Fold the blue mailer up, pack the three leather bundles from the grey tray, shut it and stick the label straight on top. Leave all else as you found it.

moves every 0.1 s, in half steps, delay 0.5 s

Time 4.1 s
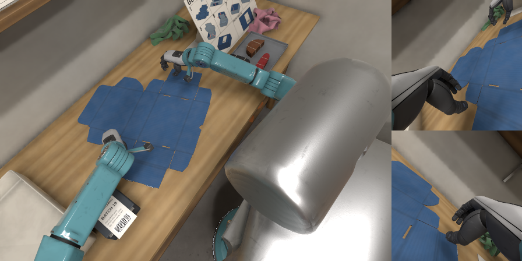C560 R452678424467592521423460550028t515525624i521567626m504568625e553663381 L419673330490598514557517420028t515475624i521433625m504432625e426618232

R500500500502500500500
Rt500498500
hold
hold
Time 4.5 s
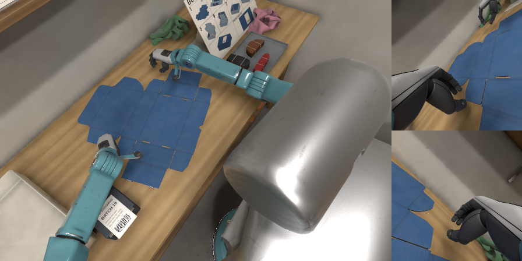C560 R441681432461589525426454548021t515530624i521564625m504566625e543660379 L411683333489598517553520417021t515471623i521436625m504434625e426624234

R498512500495500493500 L500512500
R496526501490500486500 L500524502e501508504
R495532503488500482500 L500530502e501512506
R496530501488500482500 L500528502e501514504
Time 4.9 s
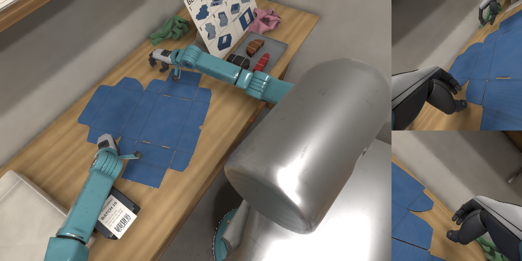C560 R441681432461588526426453548026t515527624i521567625m504567626e543660379 L411683333489598517553520418026t515473624i521433625m504433626e426624233

R498526498 L502528500e502516502
R500522498 L502522500
R502516498 L504514501
hold
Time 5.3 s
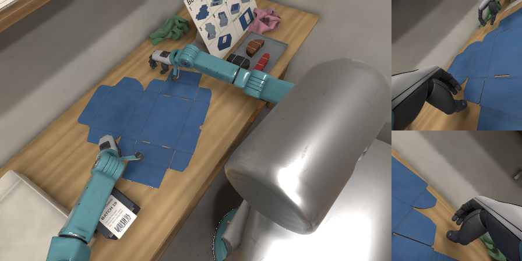C560 R441686433468593521422462550026t515526624i521567625m504567626e540657379 L411686334489598517553520418026t515473624i521433625m504433626e426625234

hold
hold
R498504500 L500504500
R498508500 L500508500
